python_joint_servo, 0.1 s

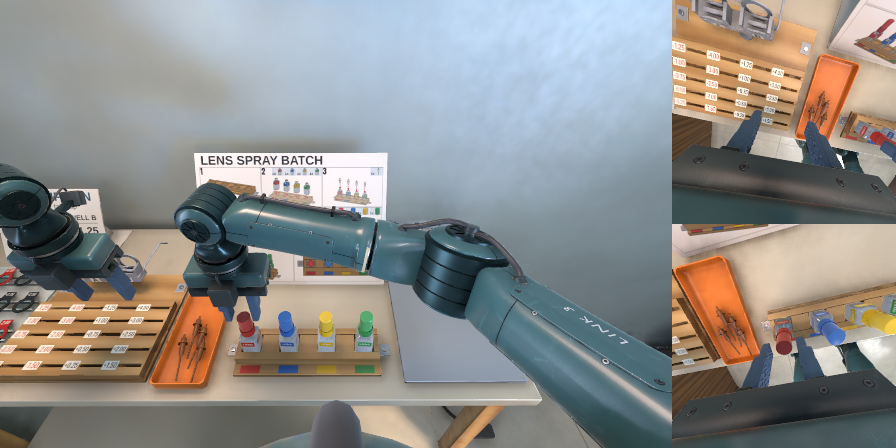R joints 72 -14 -81 68 70 -95 79, 401 158 927, -1 0 -100, 1 -100 0, 34. L joints 32 67 -26 112 71 -100 -149, 415 378 963, 11 1 -99, 2 -100 -1, 60. Torso joints 426. Base. Head 0 40. Camera 114 0 1363, 76 0 -64, 0 -100 0
right.servo_j([1.260, -0.248, -1.414, 1.185, 1.217, -1.666, 1.380])
right.gripper.move(0.034)
left.servo_j([0.556, 1.166, -0.448, 1.953, 1.238, -1.739, -2.592])
left.gripper.move(0.060)
torso.move(0.426)
base.move(0.000, 0.000, 0.000)
head.move(0.001, 0.700)

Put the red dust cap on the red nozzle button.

right.servo_j([1.338, -0.256, -1.365, 1.211, 1.275, -1.740, 1.408])
right.gripper.move(0.074)
left.servo_j([0.554, 1.166, -0.448, 1.953, 1.237, -1.737, -2.592])
head.move(-0.001, 0.700)
